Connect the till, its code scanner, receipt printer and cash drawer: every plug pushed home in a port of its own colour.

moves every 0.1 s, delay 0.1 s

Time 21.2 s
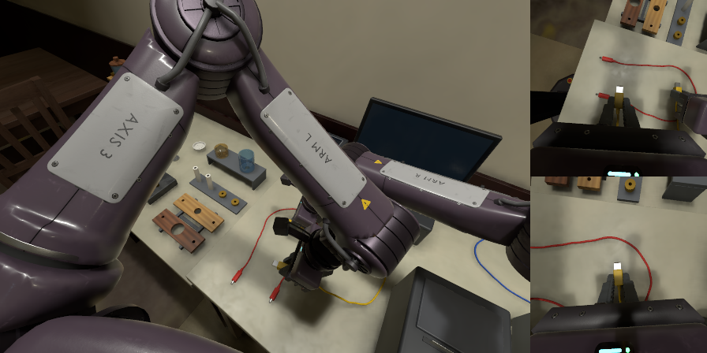C547 R523651342472595513540500592015e588562278 L514633303463591516541501591014e488521312

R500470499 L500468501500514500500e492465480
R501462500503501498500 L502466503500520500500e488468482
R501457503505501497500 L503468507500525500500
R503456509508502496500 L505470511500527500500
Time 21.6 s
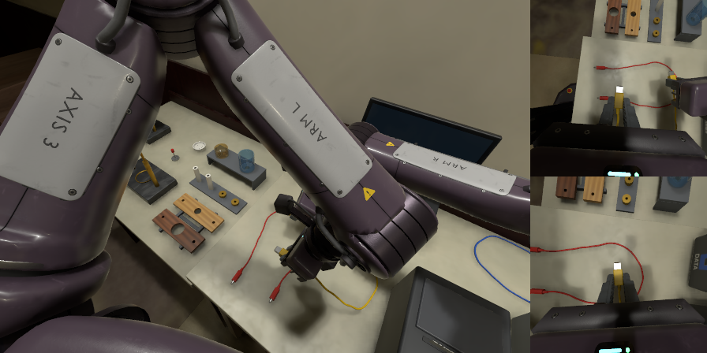C547 R523637343473595516541496591016e590556278 L515619304468591525562501578014e484508306

R506457515510502495500 L506472514500527500500
R508459518512502494500 L507472515500528500500
R509462519513502493500e498476498 L507471514500528500500
R508463519512503493500 L507472512500527500500
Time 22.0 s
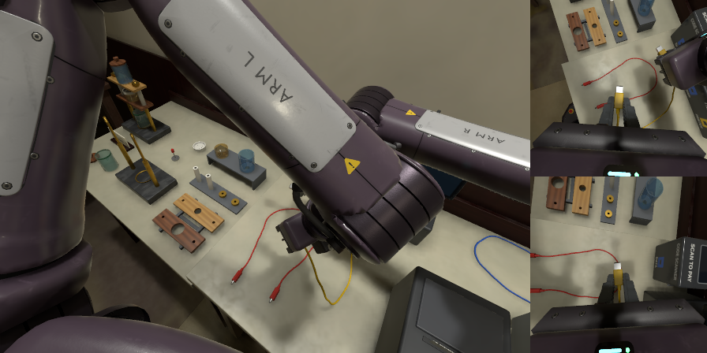C547 R526619350482593532543478588015e592546277 L518606311481592536589501545014e475498300

R507463518511503494500 L506474511500525500500e472492499
R508463519509502495500 L504480509500519500500
R509463519508502496500 L503487506500512500500
R507470514506502498500 L502494502500506500500
